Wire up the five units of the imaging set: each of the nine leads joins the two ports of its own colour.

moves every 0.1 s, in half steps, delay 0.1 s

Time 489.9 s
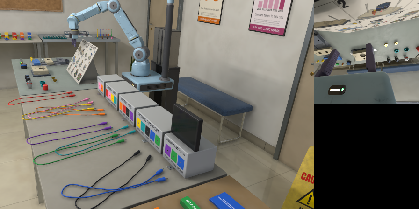C522 R344602791501600500549499413072e420520798

hold
R500494500
R500480500e500482500
R500464500e500464500
R500458500e500456500
R500462500e498458500
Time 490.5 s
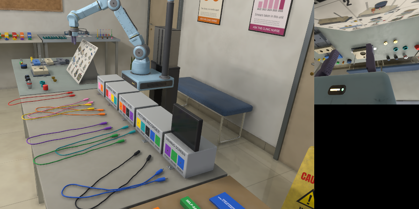C522 R344595791501600500549499413072e420514798

R500470500e498466500
hold
hold
hold
hold
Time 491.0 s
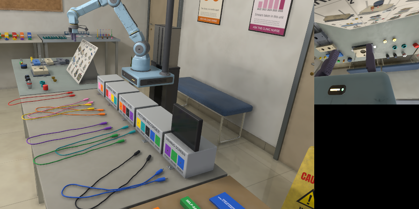C522 R344591791501600500549499413072e420510798

R500498500
hold
B500504500
B500512500
B500521500
B500529500
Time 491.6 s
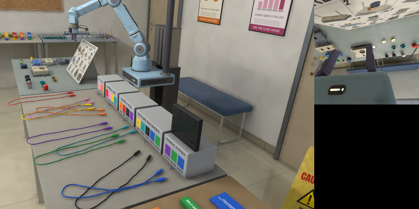C522 R346591787501600500549499413072e422510794

B500537500
B500544500
B501550500
B501554500
B500560500
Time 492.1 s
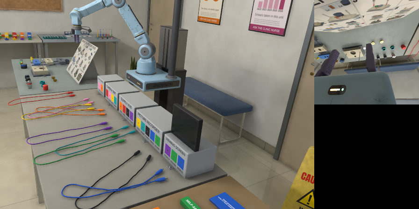C522 R358591765501600500549499413072e434510772

B500563500
B500565500
B500566500
B501566500
B501565500
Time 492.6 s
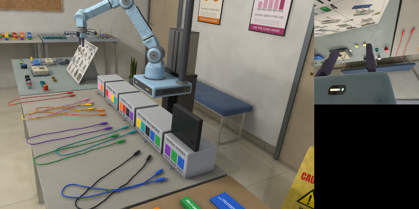C522 R376591734501600500549499413072e452510740

B500564499
B500562499
B500556500
B500551500
B500545500
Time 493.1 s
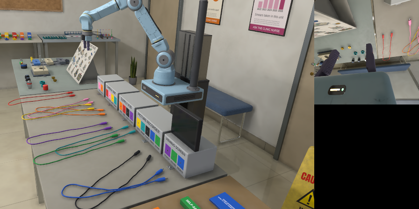C522 R392591705501600500549500413072e468510712

B500538500
B501532500
B500523500
B499515500
B500507500
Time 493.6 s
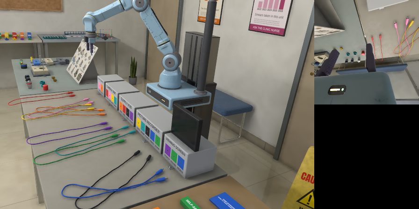C522 R400591692500600500549500413072e476510698

hold
hold
hold
hold
R500500500500522500460
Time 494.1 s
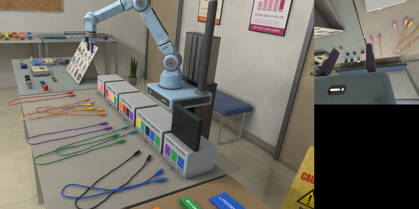C522 R400591691501600500549499413072e476510698

R500500500500548500460
R500500500500568500460
R500500500500586500465
R500500500500598500500
R500500500500604500500
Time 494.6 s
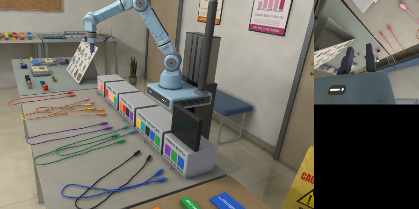C522 R400591691500600500481500402024e476509693

R500500500500606500500
R500500500500606500500
R500500500500606498500
R499502496500600498500
R496506484502572500500
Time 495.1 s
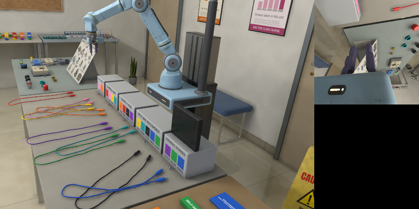C522 R400591691501600500407501464024e476509685

R492510469502538500500
R489514457504530498500
R486516451506532497500
R487518445506534497500e480518468
R489518449506536497500
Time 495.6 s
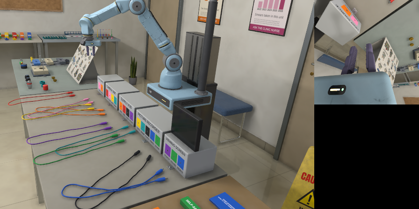C522 R397595679503600504400503498024e472513677

R491522449506536497500
R493524448505534495500
R494524450503536496500
R496524450504536498500
R498526450506536497500
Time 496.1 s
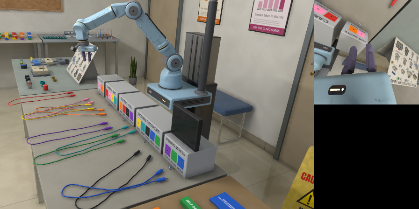C522 R395601665509599507406506533024e467519667

R500528450506534497500
R500530452506536497500
R502530453506536497500
R504532453506536497500
R506534455506536497500
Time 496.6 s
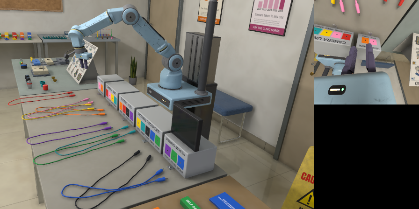C522 R396610652514599509422506563024e463526656

R509536457506536497500
R509534457504534498500
R511536456504534498500
R513538460505534495500
R515538462505536495500
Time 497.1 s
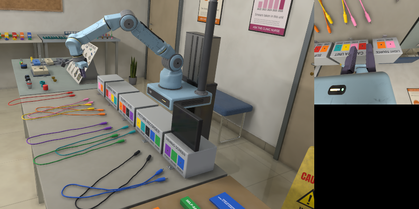C522 R398620640520598508448504585024e461534646

R515540462506536497500
R517542462506536497500
R519544461504532498500
R522544463504522498500
R520540467502510500500e499518480
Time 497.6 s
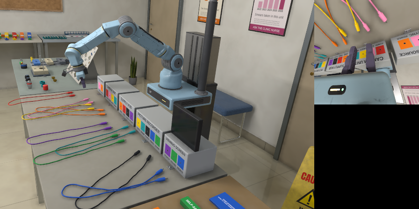C522 R403631630525597506476500597024e461541637

R513532474500504500500
R508520485
hold
R502502498
hold
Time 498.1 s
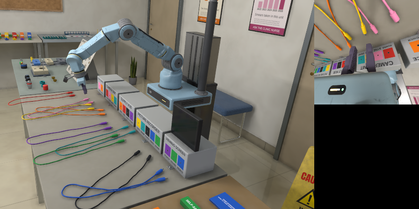C522 R405636626525597506478500598024e461543635

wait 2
R502506500
R502514500
R504528501
R506540503500502500500
R510552503
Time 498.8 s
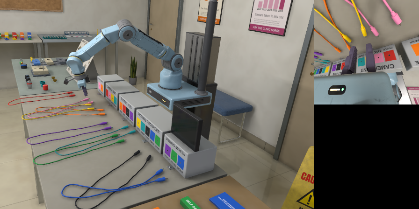C522 R406642626526597506479500598024e460546634

R510558503
R508554503
R506542503
R504530501
R502520500
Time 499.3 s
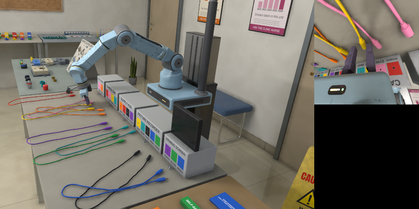C522 R409655627526597506479500598024e457552632

R500512500
hold
hold
R500500500500500500476
hold
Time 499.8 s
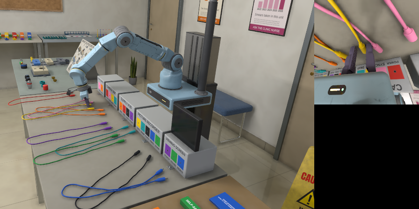C522 R409656627525597505479500598023e457553632

hold
hold
hold
hold
hold
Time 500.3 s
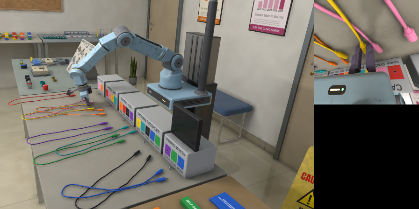C522 R409656627525597506479500598012e457553632

hold
R502492502
R506480503
R513464504500496500500
R523454507500488500500
R541454503500482500500
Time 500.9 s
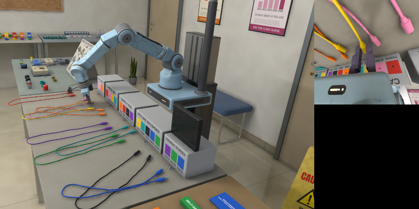C522 R412649628525597506475500597012e461546632

R558462495500476500500e540444501
R569480487500472500500
R573494487502472500500
R565502490502480500500
R552504495500488500500
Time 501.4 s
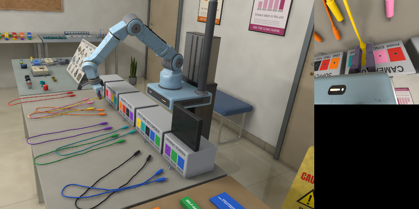C522 R429644625522597512453499589012e472534630

R535504504
R519504506
hold
R502500502
hold
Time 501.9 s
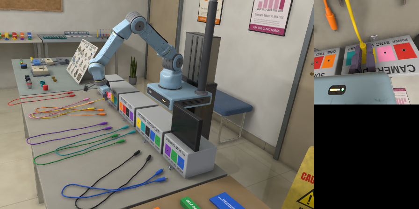C522 R434645626522597513452500588012e474532630

R500500500
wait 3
R504502503
R507504507
R509502507
R511500507
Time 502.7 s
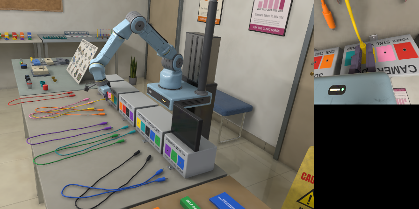C522 R436646627522597512452500588012e475532630

R513498506
R513500506
R515500508
R519502510
R522502511
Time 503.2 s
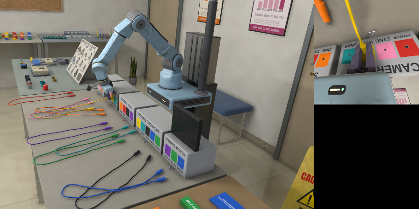C522 R439645629521597512452500588012e476530631

R522502511
R522502511
R517502508501500496500
hold
hold
R509502505
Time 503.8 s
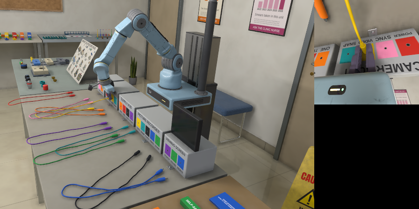C522 R440645629521597512452500588012e477529631

R504502501
R500502500
R498502498
hold
hold
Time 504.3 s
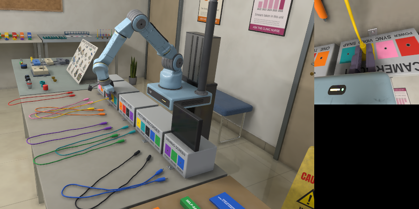C522 R440645629523596513452500588012e476530631

R498502498500500500512
hold
hold
hold
hold
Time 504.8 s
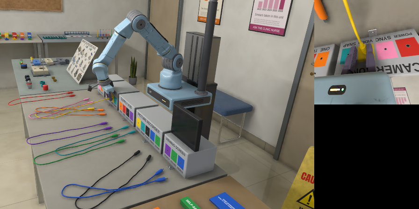C522 R439646629523596513452500588024e476530631

hold
R496492499
R490482499
R472476502500496502500
R452476504500492500500
R428486505500490500500
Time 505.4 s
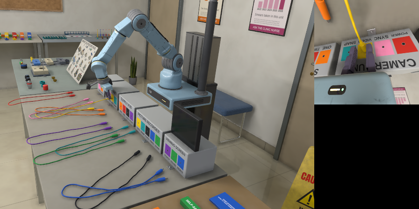C522 R435642629522597513450500587024e475530632

R410498509500490500500e450534516
R408504508500490500500
R412504509500490500500
R432506507500492500500
R446508505500494500500
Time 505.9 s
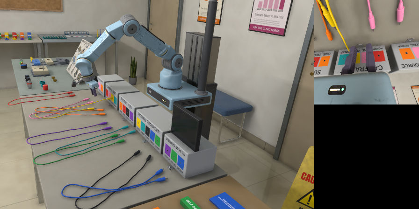C522 R412641631522596515442500581024e462541635

R464506505
R478504501
R490500501
R496500501
hold
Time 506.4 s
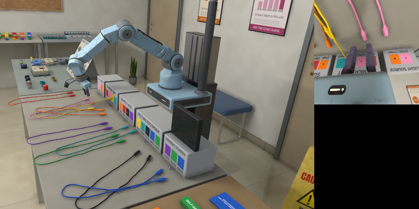C522 R405642632521596516441500580024e459544636

hold
hold
R504506501
R506514503
R511528507
R513540508
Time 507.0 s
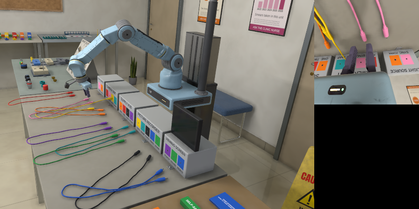C522 R406646633521596515441500580024e459545636

R513546508
R511544507
R507534505
R502522502
R500512500
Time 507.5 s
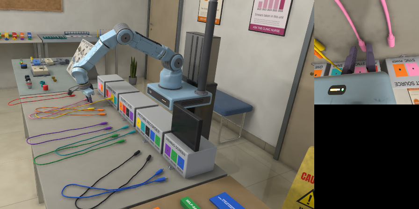C522 R408656635521596516441500580024e457550635

hold
hold
R500500500500500502476
hold
hold
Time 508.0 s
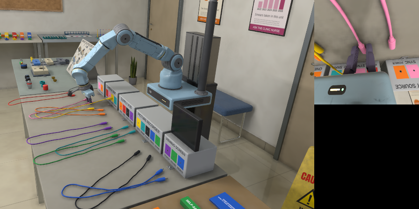C522 R408656635520597516441499580013e457550634

hold
hold
hold
hold
hold
R500490500
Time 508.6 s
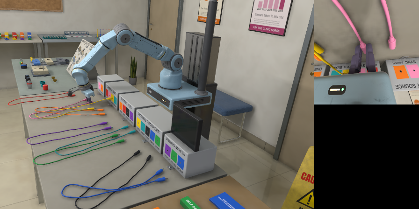C522 R408656635520597516441500580012e457550634

R500478500
R502456500500504500500
R504440501500506498500
R518438502500508498500e524452515
R536448499500510500500
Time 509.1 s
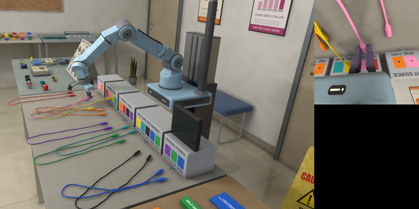C522 R410644635522597514444500583012e461541636

R559472501500512500500
R573496503500512500500
R567514506500510500500
R551522508
R532522510
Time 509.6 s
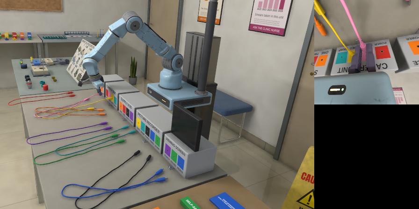C522 R426643636522597512452500587012e469532635

R517516508
R506508503
hold
hold
R500500500500502500500
hold
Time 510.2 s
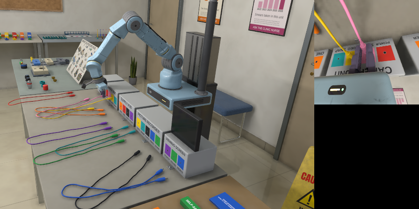C522 R429645637522597512452500588012e469533635

hold
hold
R502502502
R507502505
R511502507
R511500507
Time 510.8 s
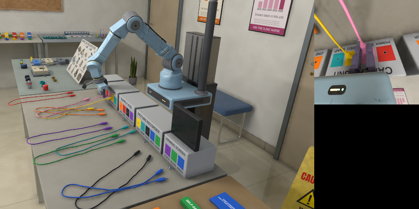C522 R430646638523597512452500588012e470532635

R511500505
R513500506
R517500510
R522502511
R520502512
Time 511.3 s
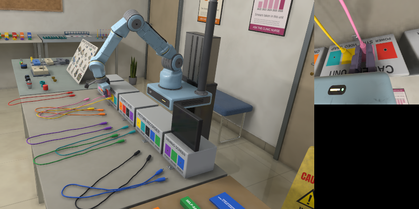C522 R433645639522597512452500588012e471530636

R522502511
R517502508
R517502508
hold
hold
R511502505
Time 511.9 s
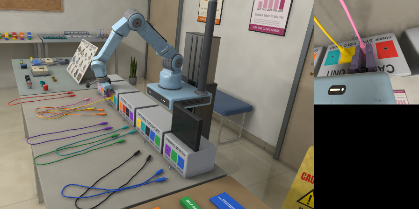C522 R434645640521597512452500588012e472529636

R504502501
R500502500
R498502498
hold
hold
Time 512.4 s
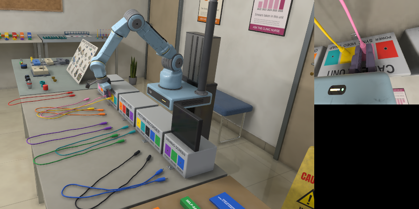C522 R434645640523597512452500588012e471530636

R498500498500500500512
hold
hold
hold
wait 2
R496492499500498500500
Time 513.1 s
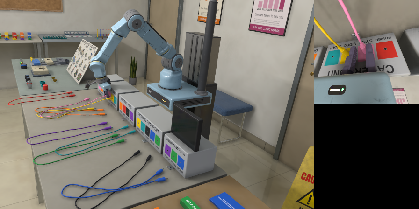C522 R433645640523597513452500588024e471530636

R488482500500496500500
R470476502500490500500
R448478507500484500500e480504517
R423488512500476500500
R407498514500470500500
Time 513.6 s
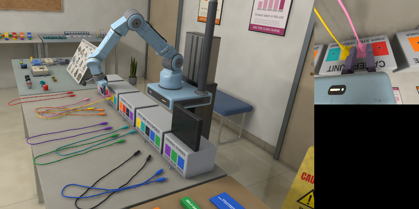C522 R422640641521597515441500581024e467531639

R403504514500470500500
R411504513500472500500
R427506511500478500500
R442508507500486502500
R462506505500494502500
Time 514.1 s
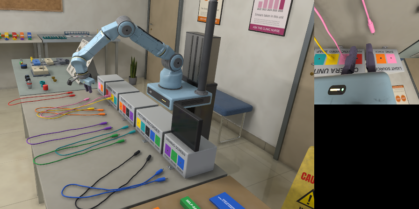C522 R401642644518596519425501566024e456543642

R476502503
R488502502
hold
hold
hold
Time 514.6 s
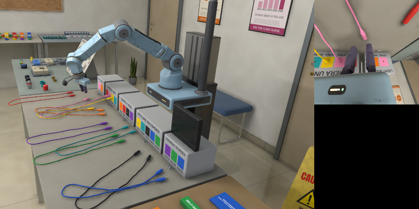C522 R397642644517597520424500565024e454545643

hold
R502506502500498500500
R504516503500494500500
R507530507500490500500
R509540509500488500500
R507546509500490500500
R507544507
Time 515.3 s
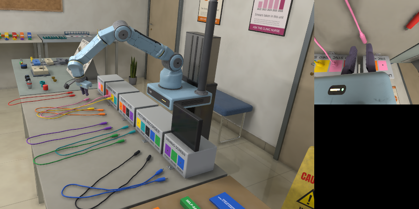C522 R399650646515597521419500559024e453548642

R504534503500498500500
R502522502
R500510500
R500504500
R500502500
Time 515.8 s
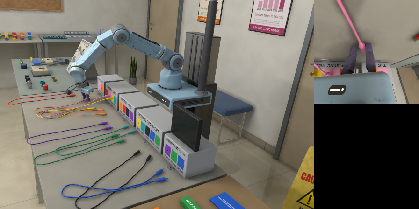C522 R399656647515597521418500558024e452551642

R500500500500500500476
R500500500
hold
hold
hold
